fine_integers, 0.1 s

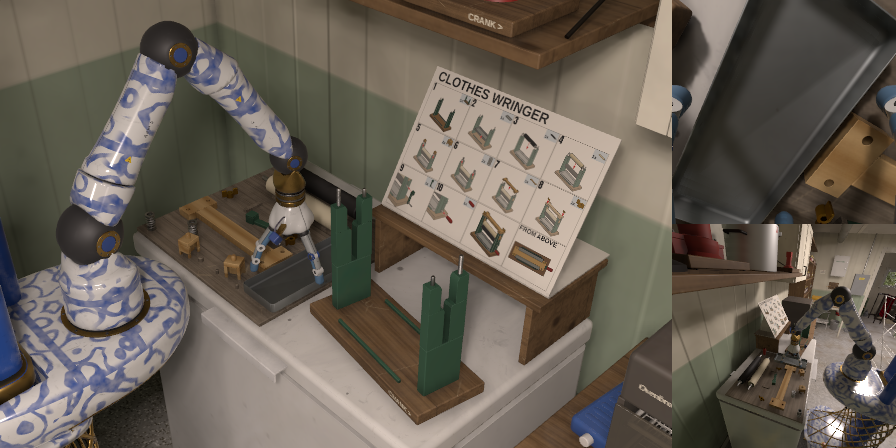R 460 -50 50, 0 0 -100, 0 100 0, 142, tips 0 -82 147, 71 41 147, -71 41 147. Base. Camera -438 -1190 1121, 55 62 -56, 74 -67 -1
45976,-5045,4992,27,-31374,33,14210,0,-8185,14667,7081,4086,14669,-7077,4083,14671,0,0,0

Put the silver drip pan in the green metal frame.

45959,-4990,3727,-2,-31416,1,14210,0,-8180,14669,7068,4079,14675,-7068,4078,14675,2,4,0
